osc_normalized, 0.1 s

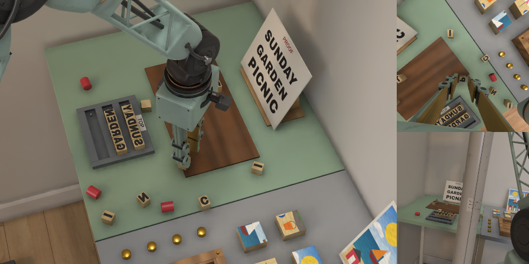R 656 272 72, -1 0 -100, -72 -70 0, 34. Camera 397 -495 1274, 20 55 -81, 94 -33 1

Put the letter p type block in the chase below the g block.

[0.000, 0.000, 0.000, 0.000, 0.000, 0.000, 0.61]
